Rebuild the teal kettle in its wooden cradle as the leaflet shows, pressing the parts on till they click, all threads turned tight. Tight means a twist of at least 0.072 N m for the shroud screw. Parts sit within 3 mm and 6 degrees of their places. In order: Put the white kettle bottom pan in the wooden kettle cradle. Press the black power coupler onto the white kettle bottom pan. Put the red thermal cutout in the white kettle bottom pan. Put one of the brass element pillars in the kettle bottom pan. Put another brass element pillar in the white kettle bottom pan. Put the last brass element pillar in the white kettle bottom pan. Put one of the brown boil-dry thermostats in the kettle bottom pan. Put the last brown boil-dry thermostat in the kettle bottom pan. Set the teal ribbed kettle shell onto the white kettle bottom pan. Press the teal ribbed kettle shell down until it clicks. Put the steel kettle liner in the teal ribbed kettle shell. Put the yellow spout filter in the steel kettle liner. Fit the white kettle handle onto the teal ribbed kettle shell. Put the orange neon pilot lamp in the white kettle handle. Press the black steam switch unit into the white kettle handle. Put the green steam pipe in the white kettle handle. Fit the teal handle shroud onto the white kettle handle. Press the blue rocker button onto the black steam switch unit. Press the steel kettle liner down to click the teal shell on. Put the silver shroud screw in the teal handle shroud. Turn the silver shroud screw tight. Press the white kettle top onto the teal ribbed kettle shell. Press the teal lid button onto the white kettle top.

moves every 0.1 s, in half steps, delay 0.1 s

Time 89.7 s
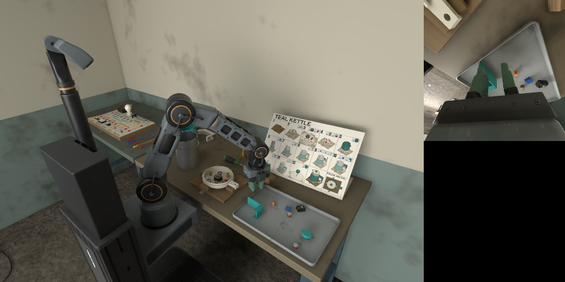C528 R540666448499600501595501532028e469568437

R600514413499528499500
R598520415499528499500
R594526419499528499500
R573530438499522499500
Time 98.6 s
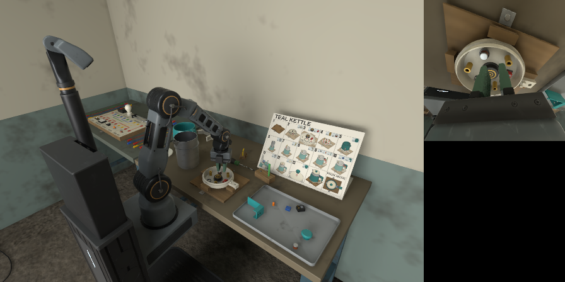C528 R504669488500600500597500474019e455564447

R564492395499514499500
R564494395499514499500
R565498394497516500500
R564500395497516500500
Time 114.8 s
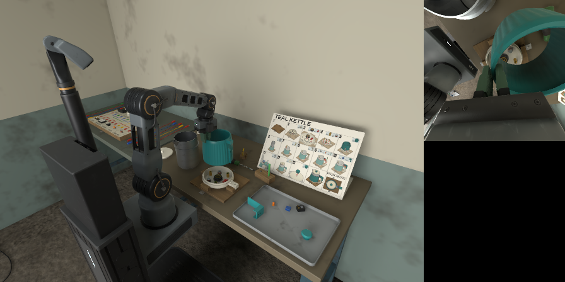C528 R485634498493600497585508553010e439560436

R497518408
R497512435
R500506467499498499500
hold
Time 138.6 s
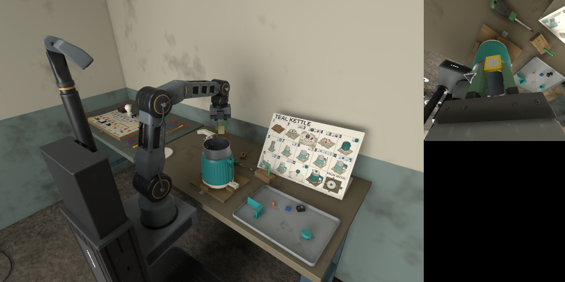C528 R503619505501600500600499508029e446561442

R450484437499402501500
R462508453500428500500
R479528471500456500500
R492524488499480501500
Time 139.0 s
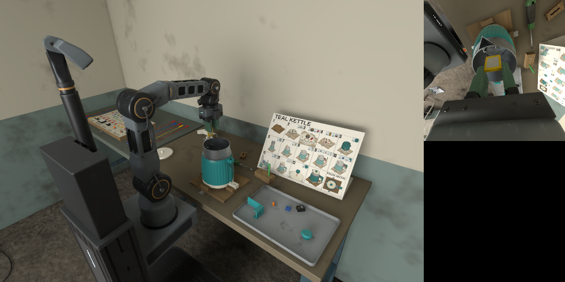C528 R493616491501600500572499570029e434560430

R497508497
R500502500500500500500
hold
hold
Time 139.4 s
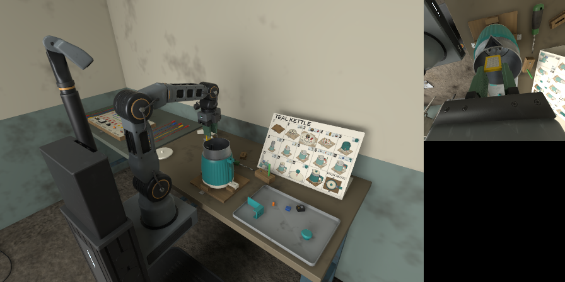C528 R492619491500600499568500574029e434560430

hold
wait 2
R504516502
R506532503500502500500
R504536502
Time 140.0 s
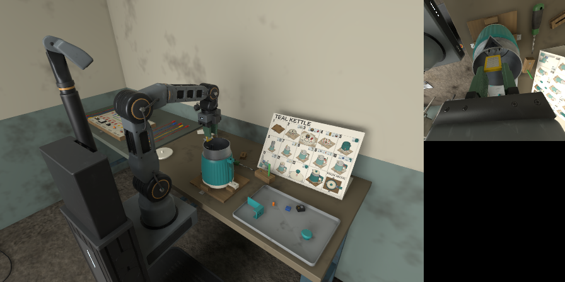C528 R493621491500600500568500573029e434560430

R501530501
R500524500
R500518500
hold
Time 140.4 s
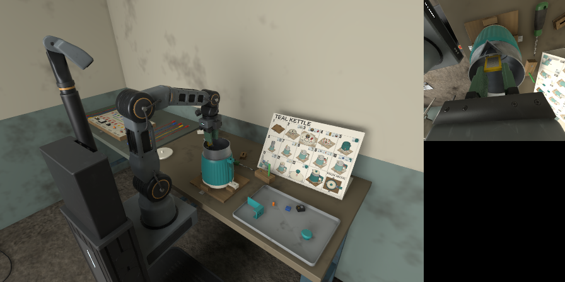C528 R493627491501600500568500573029e435560431

hold
hold
R500510500
R500520500
R500524500
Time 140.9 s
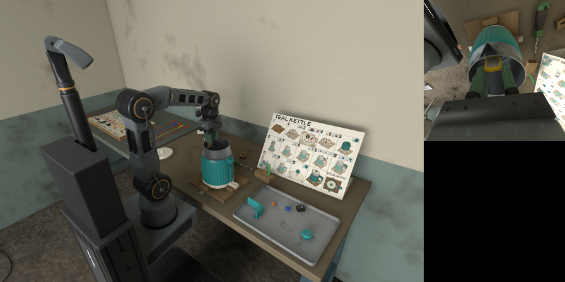C528 R493628491500600500568500573029e435560431

R501522499
R501518499
R500514500
R500510500
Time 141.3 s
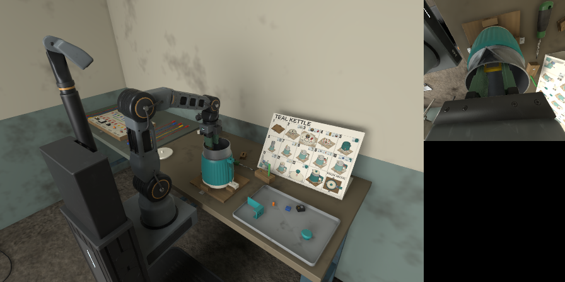C528 R493633491500600500568500573029e436560432

hold
hold
R500500500500500500510
R500500500500500500505
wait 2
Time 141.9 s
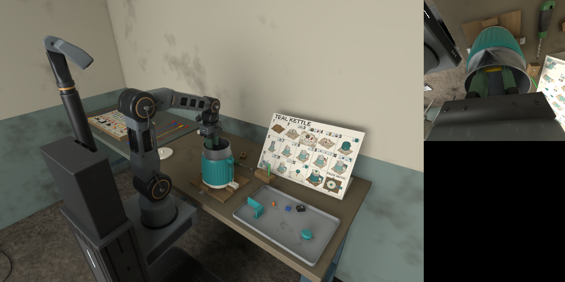C528 R493634491500600500568500573029e437560433

hold
hold
hold
hold
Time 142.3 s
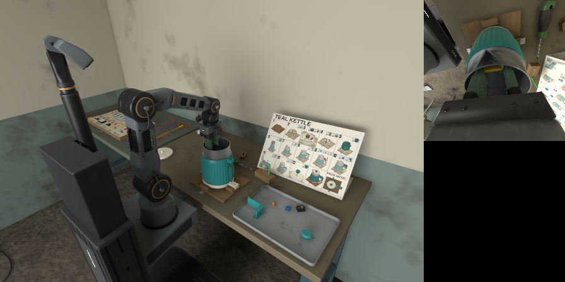C528 R493634491500600500568500573034e437560433

hold
hold
hold
hold
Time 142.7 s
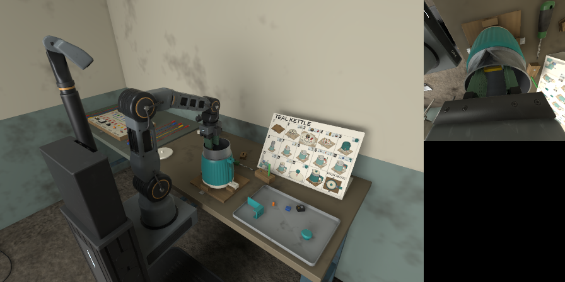C528 R493634491500600500568500573034e436560433

hold
hold
hold
hold
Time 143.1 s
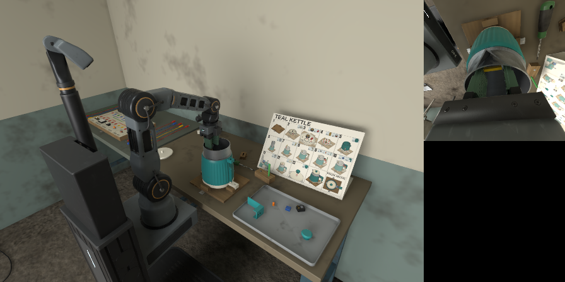C528 R493634491500600500568500573034e436560433

hold
hold
R500490500
R500480500
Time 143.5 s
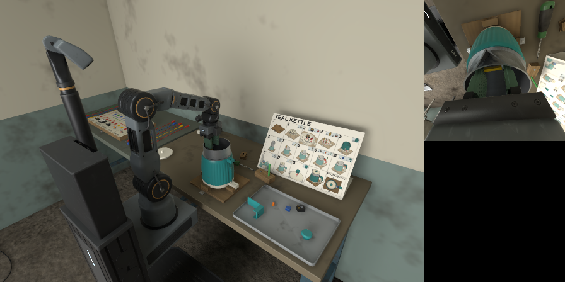C528 R493633491500600500568500573034e436560432

R500470500
R501466504
R502466520
R505466541500500500503
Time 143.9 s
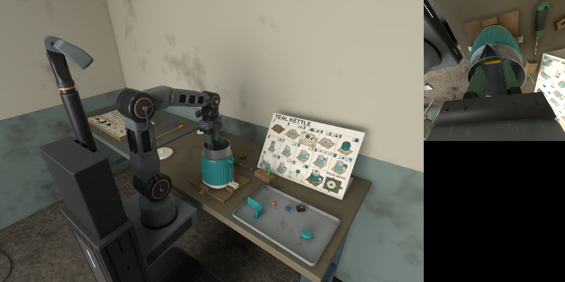C528 R493627492501600500568500573034e436560432

R510456573
R510456594
R509510584
R506570560
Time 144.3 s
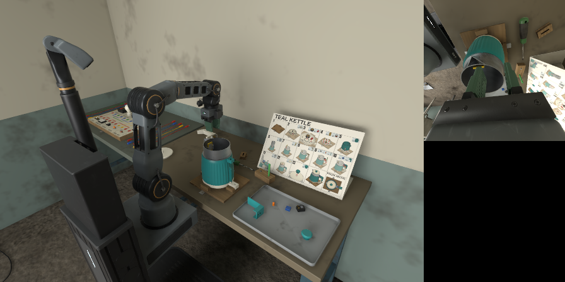C528 R495619507501600500568500573037e442560440

R504586531
R500568511
R500536500
hold
